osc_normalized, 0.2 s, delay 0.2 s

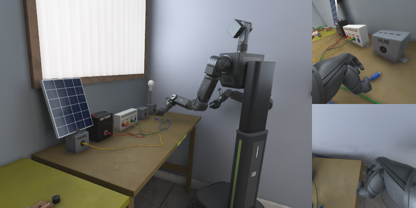R 362 -51 126, 36 83 -43, 47 -56 -68, 12, tips 14 22 90, 14 57 91, 5 37 62, -8 34 55, -18 32 50. L 511 385 42, 44 13 -89, 28 -96 0, 12, tips 14 -22 91, 14 -57 92, 5 -37 62, -8 -34 56, -18 -33 50. Base. Camera -858 1176 477, 86 -47 -21, -48 -88 4

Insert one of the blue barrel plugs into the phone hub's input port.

[0.000, 0.000, 0.000, 0.000, 0.000, 0.000, 0.69, 0.000, 0.000, 0.000, 0.000, 0.000, 0.000, 0.000, 0.000, 0.000, 0.000, 0.000, 0.000, 0.000, 0.000, 0.000, 0.080, 0.033, -0.098, 0.000, 0.000, 0.000, 0.70, 0.000, 0.000, 0.000, 0.000, 0.000, 0.000, 0.000, 0.000, 0.000, 0.000, 0.000, 0.000, 0.000, 0.000, 0.000, 0.000, 0.000, 0.000]
